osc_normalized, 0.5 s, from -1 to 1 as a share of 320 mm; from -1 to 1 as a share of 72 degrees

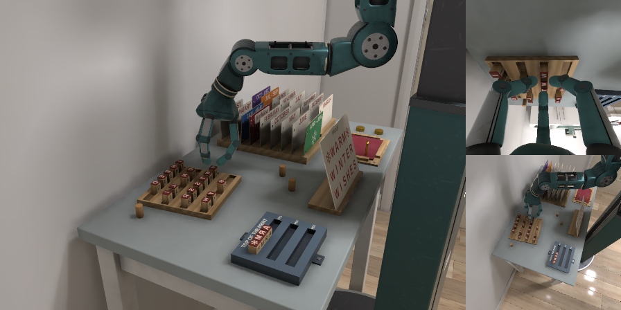R 326 199 59, -11 39 -91, -96 21 21, 24, tips 0 -20 153, 18 10 152, -18 10 152. Base. Camera -238 854 472, 55 -72 -43, -80 -60 -1

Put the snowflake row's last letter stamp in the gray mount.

[-0.001, -0.003, -0.023, 0.000, 0.000, 0.004, 0.66, 0.000, 0.000, 0.000, 0.000, 0.000, 0.000, 0.000, 0.000, 0.000, 0.000, 0.000, 0.000]
